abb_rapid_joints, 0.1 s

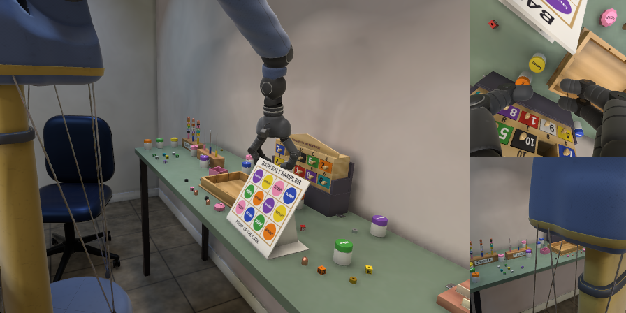R joints 74 96 -104 109 -50 -8 -5, 467 -719 145, 18 3 -98, -25 97 -1, 39, tips 0 -34 160, 15 27 160, -15 28 160. Torso joints 912. Base. Camera -339 -1343 442, 68 68 -26, 72 -70 4
MoveAbsJ [73.5,96.4,-104.5,109.3,-49.6,-8.2,-5.3], vmax, fine, tool0;
g_MoveTo 38.9;
Set_thumb [0.0,-33.9,159.6];
Set_index [15.2,27.4,160.1];
Set_middle [-15.2,27.7,160.0];
Set_torso [912.5];
Set_base [0.0,0.0,0.0];

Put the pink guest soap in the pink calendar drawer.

MoveAbsJ [72.6,97.9,-101.7,111.6,-54.2,-5.3,-22.3], vmax, fine, tool0;
g_MoveTo 37.2;
Set_thumb [0.0,-32.5,158.4];
Set_index [15.2,27.0,160.1];
Set_middle [-15.2,27.3,160.1];
Set_base [0.1,-0.1,0.0];
